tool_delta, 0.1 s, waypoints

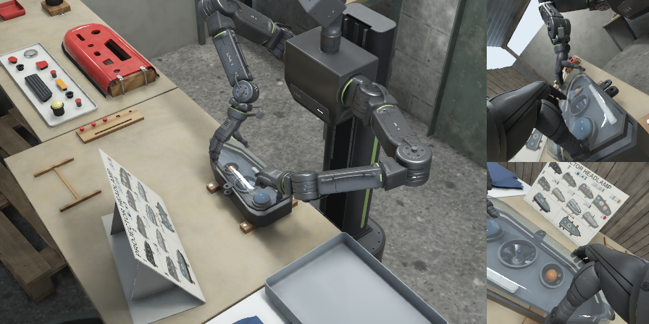R -70 1205 1374, 12 98 -17, -83 0 -56, 81, tips 12 -21 98, 16 96 100, 2 94 104, -12 90 102, -24 89 84. L 39 1190 1212, -27 92 27, 60 38 -71, 63, tips 12 13 102, 13 -87 104, 5 -37 62, -8 -33 56, -18 -32 50. Base. Camera 1311, -2 67 74, 100 3 0

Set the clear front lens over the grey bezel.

R502502503495498498499t501513504i501479505m503486502r501493502l500499501 L500500505503495501485t501492502i500499500m500500500r500500501l499500501 B500501500
